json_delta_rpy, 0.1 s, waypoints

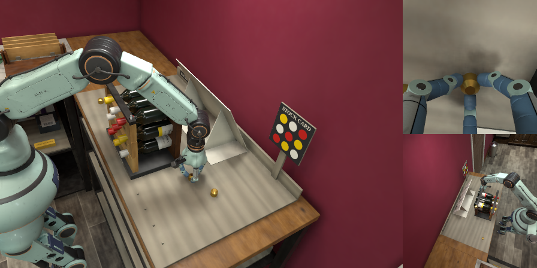R 537 -252 33, 0 0 -100, 33 94 0, 23, tips 0 -19 147, 17 10 146, -17 10 147. Base. Camera 121 -854 868, 44 62 -65, 86 -50 11

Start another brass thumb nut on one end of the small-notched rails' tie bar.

{"arm": {"position": {"x": 0.0, "y": 0.0, "z": -5.1}, "rotation": {"roll": 0.0, "pitch": 0.1, "yaw": 0.0}, "grip": 0.03, "thumb": {"thumb_x": 0.0, "thumb_y": 21.8, "thumb_z": -11.2}, "index": {"index_x": -25.2, "index_y": -14.2, "index_z": -16.1}, "middle": {"middle_x": 25.2, "middle_y": -15.3, "middle_z": -16.6}}, "base": {"forward": 0.0, "left": -0.1, "turn_left": 0.0}}
